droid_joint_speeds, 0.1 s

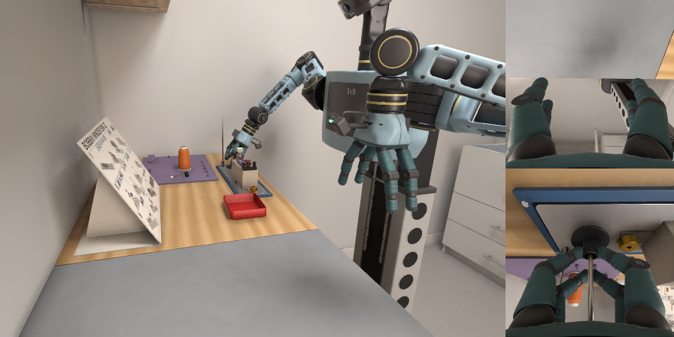R joints 42 124 -84 128 -104 15 108, 332 -486 54, 55 0 -84, 0 100 0, 16, tips 18 -15 131, 19 17 131, -19 6 128, -19 -5 128. L joints 100 103 -78 137 -75 106 -54, 285 360 220, 0 0 -100, 0 -100 0, 112, tips 19 66 131, 19 -66 131, -19 -66 131, -19 66 131. Torso joints 680. Base. Camera 641 776 406, -30 -91 -29, -95 30 2

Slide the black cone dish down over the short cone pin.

[0.01, -0.03, -0.03, -0.02, -0.05, -0.01, 0.03, 1.00, 0.000, 0.000, 0.000, 0.000, 0.000, 0.000, 0.000, 0.000, 0.000, 0.000, 0.000, 0.000, 0.00, 0.00, 0.00, 0.00, 0.00, 0.00, 0.00, 0.00, 0.000, 0.000, 0.000, 0.000, 0.000, 0.000, 0.000, 0.000, 0.000, 0.000, 0.000, 0.000, 0.000, 0.000, 0.000, 0.00]
